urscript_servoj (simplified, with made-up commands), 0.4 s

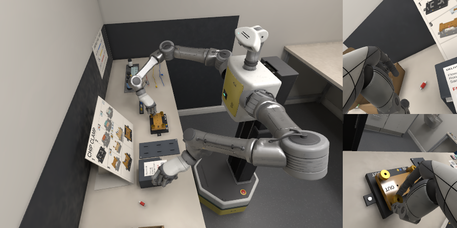R joints 83 51 -96 77 -41 69 79, 588 -124 53, 0 0 -100, -59 81 0, 5, tips 16 37 133, 18 69 134, 7 48 67, -11 46 60. L joints 114 96 -122 128 -144 58 -83, 566 419 143, 32 11 -94, -89 -32 -34, 34, tips 14 -16 125, 16 -86 127, 7 -47 80, -11 -43 71. Torso joints 724. Base. Camera 571 818 891, -9 -73 -67, -99 14 -2
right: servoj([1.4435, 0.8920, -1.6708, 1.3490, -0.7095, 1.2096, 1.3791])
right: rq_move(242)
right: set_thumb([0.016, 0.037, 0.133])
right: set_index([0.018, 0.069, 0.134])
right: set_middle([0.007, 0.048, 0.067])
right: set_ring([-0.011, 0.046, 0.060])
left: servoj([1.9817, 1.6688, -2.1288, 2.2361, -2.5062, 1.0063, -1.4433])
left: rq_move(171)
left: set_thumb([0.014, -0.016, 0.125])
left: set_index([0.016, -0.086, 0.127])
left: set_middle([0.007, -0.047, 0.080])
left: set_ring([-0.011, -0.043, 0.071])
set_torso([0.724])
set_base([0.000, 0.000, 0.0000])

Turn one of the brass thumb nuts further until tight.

right: servoj([1.4418, 0.9155, -1.6712, 1.3863, -0.7088, 1.1529, 1.4477])
right: rq_move(255)
right: set_thumb([0.024, 0.085, 0.102])
right: set_index([0.030, 0.014, 0.097])
right: set_middle([0.007, 0.049, 0.068])
right: set_ring([-0.011, 0.046, 0.061])
left: servoj([1.9822, 1.6709, -2.1290, 2.2382, -2.5069, 1.0069, -1.4435])
left: set_thumb([0.013, -0.015, 0.125])
left: set_index([0.016, -0.085, 0.126])
left: set_ring([-0.011, -0.043, 0.070])
set_base([0.000, 0.000, 0.0001])
